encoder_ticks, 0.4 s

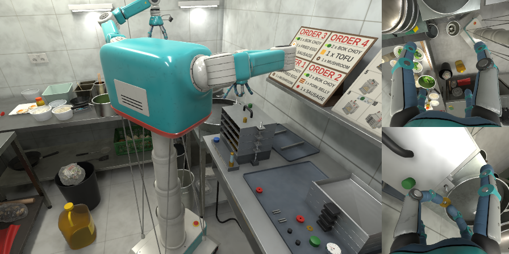R joints 83 38 -82 89 89 -80 12, 482 -119 270, 1 -1 -100, 57 82 0, 15, tips 0 -15 111, 82 0 119, 0 13 112, -83 0 119. L joints 85 88 -54 99 -70 112 -54, 397 416 536, 0 0 -100, 0 -100 0, 126, tips 0 73 123, 73 0 123, 0 -73 123, -73 0 123. Torso joints 659. Base. Camera -541 -649 746, 65 56 -52, 65 -76 -2
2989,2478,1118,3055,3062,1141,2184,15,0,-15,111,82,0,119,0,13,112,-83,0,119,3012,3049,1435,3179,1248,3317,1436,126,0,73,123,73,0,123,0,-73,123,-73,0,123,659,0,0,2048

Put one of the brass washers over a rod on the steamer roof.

2984,2481,1115,3073,3055,1145,2198,0,0,-12,109,82,0,119,0,7,107,-86,0,116,3012,3049,1435,3179,1248,3317,1436,126,0,73,123,73,0,123,0,-73,123,-73,0,123,659,0,0,2048
